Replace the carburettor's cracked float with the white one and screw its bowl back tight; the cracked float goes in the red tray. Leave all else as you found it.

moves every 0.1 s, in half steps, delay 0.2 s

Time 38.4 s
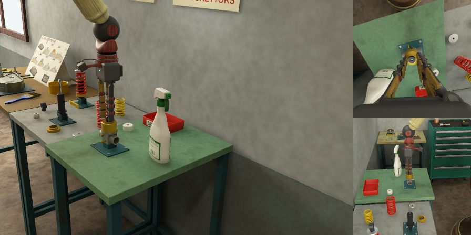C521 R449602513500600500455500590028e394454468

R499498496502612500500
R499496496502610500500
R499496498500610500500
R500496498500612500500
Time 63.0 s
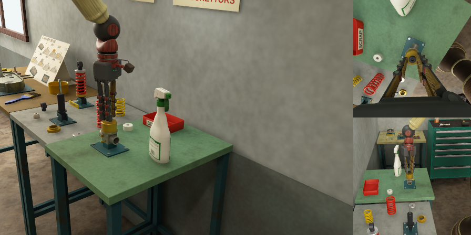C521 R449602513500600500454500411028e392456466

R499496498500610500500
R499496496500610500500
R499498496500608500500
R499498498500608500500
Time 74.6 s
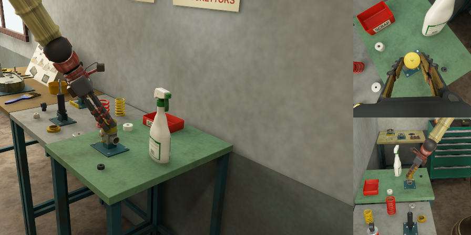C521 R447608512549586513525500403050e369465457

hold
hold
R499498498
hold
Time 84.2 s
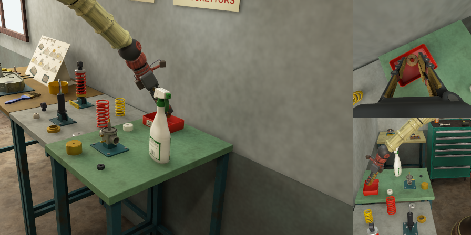C521 R494617568547586518535500407037e402494492

R499524498
R497516495
hold
hold
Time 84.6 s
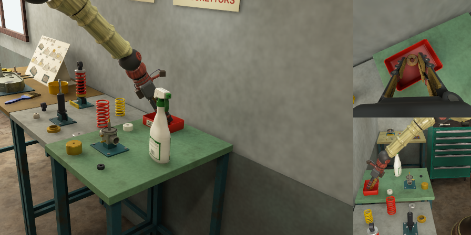C521 R494625568548586518535500407037e403502493

R499498496
hold
R499500496
hold
hold
R499500496500500500509
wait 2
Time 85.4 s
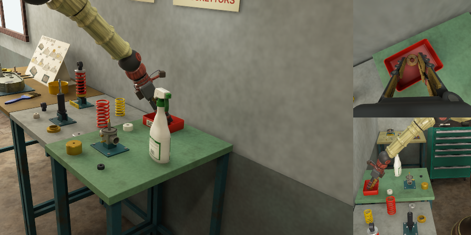C521 R494625568548586518535500407037e403502493

hold
hold
hold
R497486495
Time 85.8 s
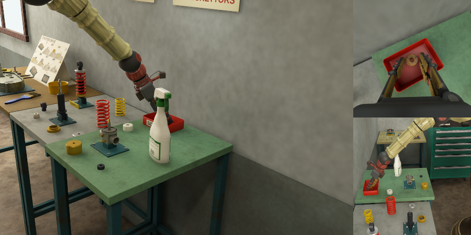C521 R494626568548586518535500407046e403502493

R497474495
R499452498
R497434497
R482428489500500500508
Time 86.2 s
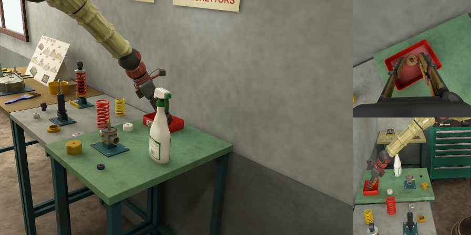C521 R494622568548586518536500407046e402500493

R454438478
R428460468
R413486462500500500500
R408504457500498498500
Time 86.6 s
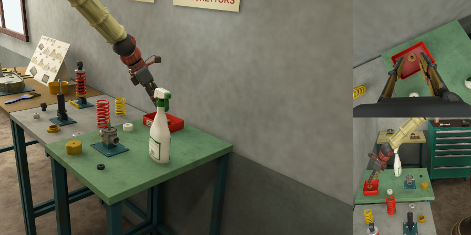C521 R487609565548586519536500407046e399486491

R404512456
R409512459
R420516464500500500500
R443522474
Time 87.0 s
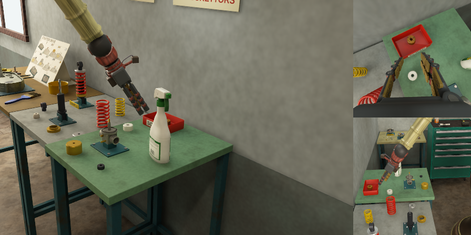C521 R467610557549585520537501407054e389474488

R471526485
R489522493
R497512495
hold
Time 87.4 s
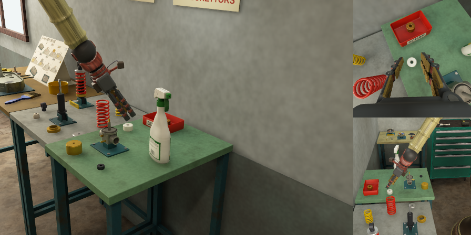C521 R457615553549585520537500407054e383474486

hold
hold
hold
R500496498
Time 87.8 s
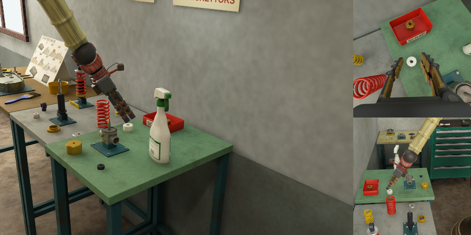C521 R457616553549585520537500407054e383475486

hold
R499496498
hold
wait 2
R499506498
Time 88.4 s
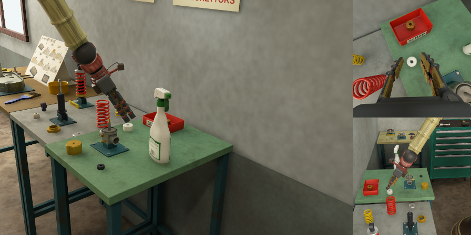C521 R457616553549585520537500407054e383475486

R498518500
R496530499
R498534500500500498500
R499530498
R499522496
